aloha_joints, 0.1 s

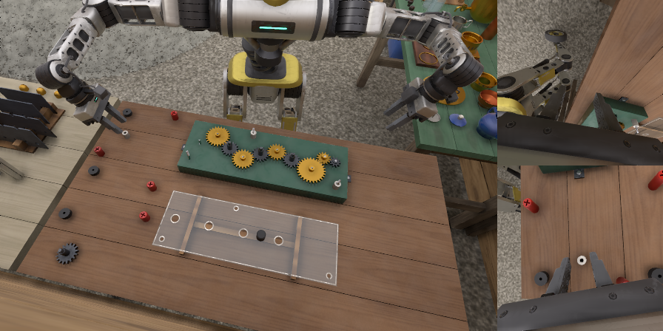R joints 117 104 -118 101 -72 90 -92, 291 -457 904, 0 42 -91, 100 0 0, 34. L joints 128 109 -117 123 -73 99 -75, 259 373 950, -4 -37 -93, 100 -9 0, 48. Torso joints 379. Base. Camera 809 -50 1559, -51 0 -86, -4 100 2
[2.228, 1.902, -2.042, 2.144, -1.273, 1.727, -1.303, 0.44, 2.048, 1.820, -2.067, 1.756, -1.253, 1.579, -1.610, 0.30, 0.379, 0.000, 0.000, 0.000]

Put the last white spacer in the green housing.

[2.228, 1.901, -2.042, 2.145, -1.273, 1.727, -1.302, 0.44, 2.035, 1.818, -2.084, 1.753, -1.255, 1.551, -1.621, 0.30, 0.379, 0.000, 0.000, 0.000]
